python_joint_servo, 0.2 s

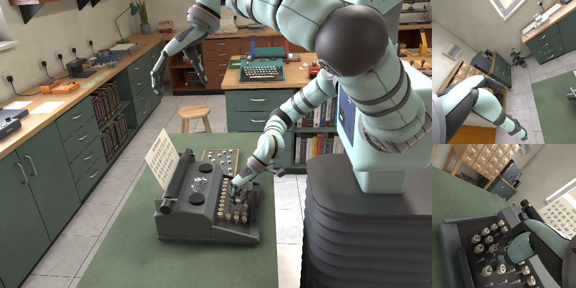R joints 41 29 -66 118 34 -87 82, 384 20 86, 14 8 -99, 85 50 16, 5, tips 13 26 104, 13 52 105, 5 36 61. L joints 138 72 -99 97 134 -115 115, 469 240 544, 0 0 -100, -87 -50 0, 81, tips 13 10 103, 18 -89 104, 3 -90 105. Torso joints 321. Base. Camera 306 888 746, 14 -88 -46, -99 -12 -7
right.servo_j([0.718, 0.501, -1.146, 2.057, 0.596, -1.517, 1.437])
right.gripper.move(0.005)
right.move_thumb(0.013, 0.026, 0.104)
right.move_index(0.013, 0.052, 0.105)
right.move_middle(0.005, 0.036, 0.061)
left.servo_j([2.409, 1.253, -1.726, 1.698, 2.333, -2.004, 2.007])
left.gripper.move(0.081)
left.move_thumb(0.013, 0.010, 0.103)
left.move_index(0.018, -0.089, 0.104)
left.move_middle(0.003, -0.090, 0.105)
torso.move(0.321)
base.move(0.000, 0.000, 0.000)

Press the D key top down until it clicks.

right.servo_j([0.702, 0.493, -1.155, 2.053, 0.513, -1.484, 1.446])
right.gripper.move(0.007)
right.move_thumb(0.013, 0.025, 0.105)
right.move_index(0.013, 0.054, 0.106)
right.move_middle(0.006, 0.036, 0.062)
